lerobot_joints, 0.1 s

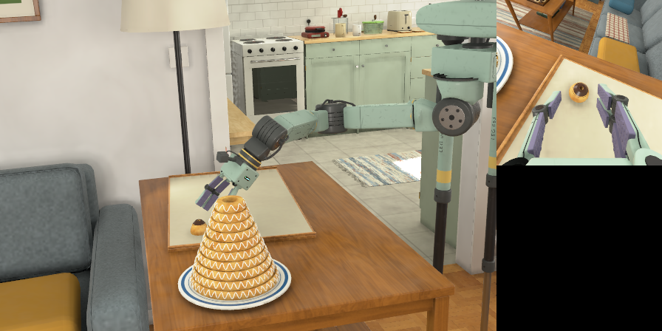R joints 61 84 -84 94 -127 67 36, 912 -181 71, 66 -17 -73, -5 -98 18, 61. Torso joints 617. Base. Camera 1523 1100 614, -47 -83 -29, -86 51 -5
{"j1.pos": 61.5, "j2.pos": 84.5, "j3.pos": -84.0, "j4.pos": 93.8, "j5.pos": -127.2, "j6.pos": 67.4, "j7.pos": 35.7, "grip.pos": 51, "t1.pos": 617.4, "forward.pos": 0.0, "left.pos": 0.0, "turn_left.pos": 0.0}

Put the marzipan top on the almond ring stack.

{"j1.pos": 59.2, "j2.pos": 83.0, "j3.pos": -85.1, "j4.pos": 89.0, "j5.pos": -128.3, "j6.pos": 64.7, "j7.pos": 34.2, "grip.pos": 51, "t1.pos": 617.4, "forward.pos": -0.1, "left.pos": 0.0, "turn_left.pos": 0.0}
